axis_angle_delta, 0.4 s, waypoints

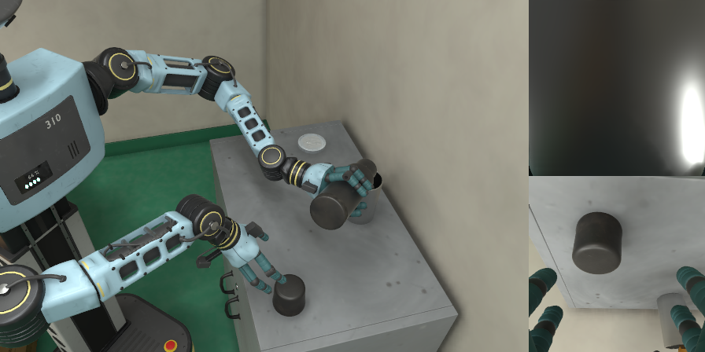R 533 137 140, 35 41 -84, -76 65 0, 96, tips 18 -56 131, 19 56 131, -19 56 131, -19 -57 131. L 656 337 217, 100 0 0, 0 29 96, 32, tips 19 24 128, 19 -24 129, -19 -25 129, -19 24 129. Camera 819 -330 913, -38 62 -69, 85 52 0

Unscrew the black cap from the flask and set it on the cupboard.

right position: 0.0 0.0 0.0; gripper: 9.7; thumb: 0.0 -0.1 0.0; index: 0.0 0.0 -0.1; middle: 0.0 0.1 0.0; ring: 0.0 0.0 0.0
left position: 0.0 1.7 2.5; rotation: -1.00 0.00 0.00 11.2; gripper: 1.7; thumb: 0.0 -2.1 -0.7; index: 0.0 3.4 -1.6; middle: 0.0 3.4 -1.6; ring: 0.0 -3.4 -1.6
